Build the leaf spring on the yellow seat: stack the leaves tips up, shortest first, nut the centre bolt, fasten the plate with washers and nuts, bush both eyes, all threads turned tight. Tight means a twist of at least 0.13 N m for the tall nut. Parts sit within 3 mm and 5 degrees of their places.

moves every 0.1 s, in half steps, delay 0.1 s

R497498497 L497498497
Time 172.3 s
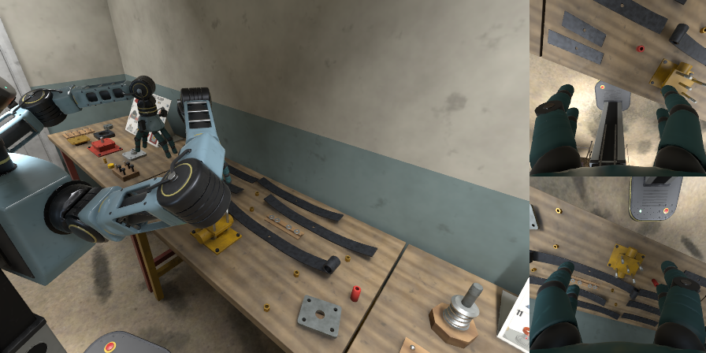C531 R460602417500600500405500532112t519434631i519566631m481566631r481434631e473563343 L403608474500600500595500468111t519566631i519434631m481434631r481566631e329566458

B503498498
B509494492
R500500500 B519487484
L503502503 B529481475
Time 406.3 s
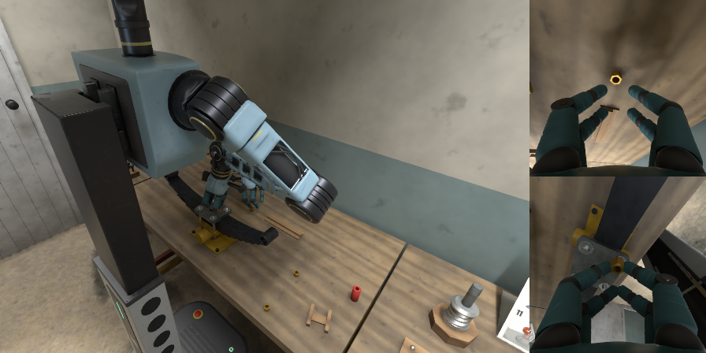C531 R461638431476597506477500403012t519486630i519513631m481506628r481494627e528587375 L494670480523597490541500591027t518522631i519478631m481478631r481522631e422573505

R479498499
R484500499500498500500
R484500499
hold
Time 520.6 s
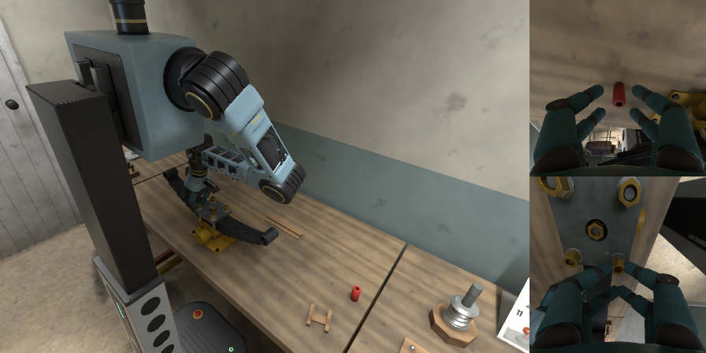C531 R442644445480597514442500418010t519488630i519514630m481506627r481496627e513586391 L432666490485596475585500448036t519526631i519474631m481474631r481525631e392555517

R503500499
hold
R501500498500502500500
hold
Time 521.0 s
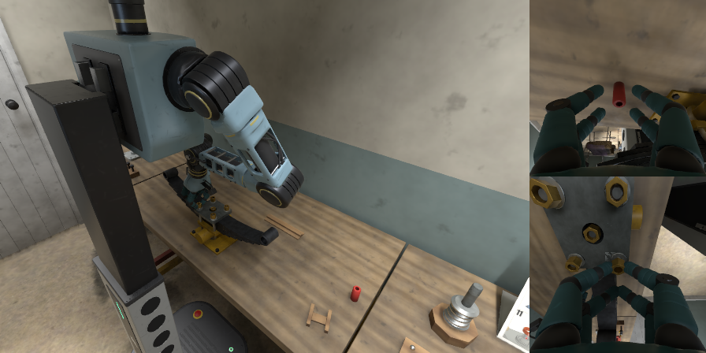C531 R442644446482597517434500425010t519488630i519514630m481506627r481496627e512588389 L431666489485596475585500448036t519526631i519474631m481474631r481525631e392555517

hold
R503500499t500512495i500478489m500485491r500515491
R502498501t500499500i500499500m500501500r500501500
R504498501t500498500i500502500m500502500r500498500
R505496504t500497500i500503500m500503500r500497500
R507496505
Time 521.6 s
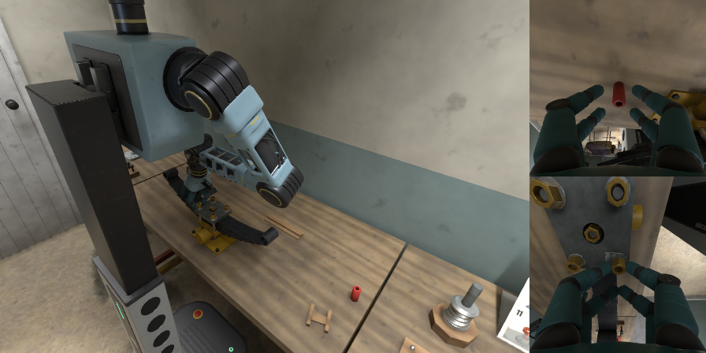C531 R442644446482597516434500425014t519486630i519516631m481508628r481495628e512588389 L432666489485596475585500448036t519526631i519474631m481474631r481525631e392555517

R507496509t500499500
R502498513i500498499
R497498520i500496499
R496498530i500494498
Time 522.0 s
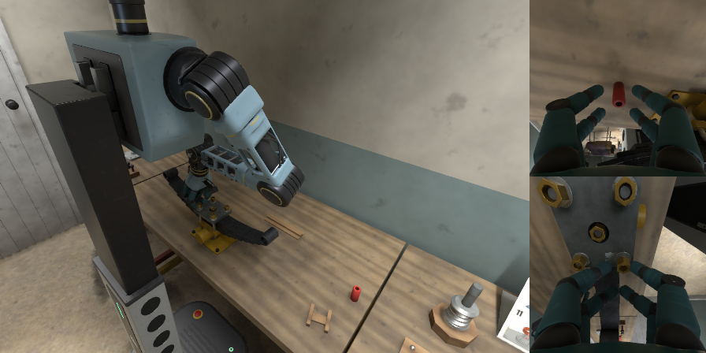C531 R443644447482597516434500425023t519484630i519523631m481510628r481493627e512587390 L432666489485596475585500448036t519526631i519474631m481474631r481525631e392555517

R494500530i500492498
R470500496i500489497e487504514
R450500455i500488497 Le506496502
R460498446i500490497
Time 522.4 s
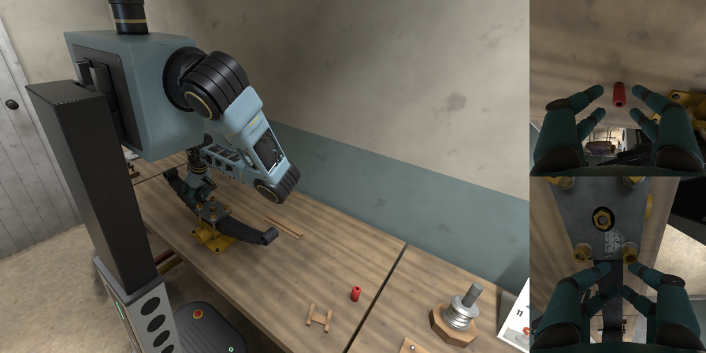C531 R441644450482597516434500425018t519484630i519519630m481510628r481493627e510587393 L432666490485595475585500448036t519526631i519474631m481474631r481525631e392555517

R490498461t500499500i500498500m500504501r500494502
R517500481t500498501i500503502m500506503r500492503
R528502486m500506502
R530502481
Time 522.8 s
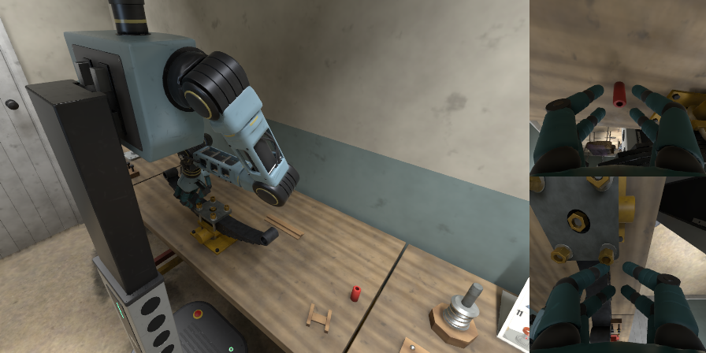C531 R437643445481597517434501425016t518482631i519514629m481512629r481489628e510588391 L431666490485596475585500448036t519526631i519474631m481474631r481525631e392555517

R527502471
R516500461t502504499i500501500
R509500463t501506498i500501500r500499500
R525500500t501507498
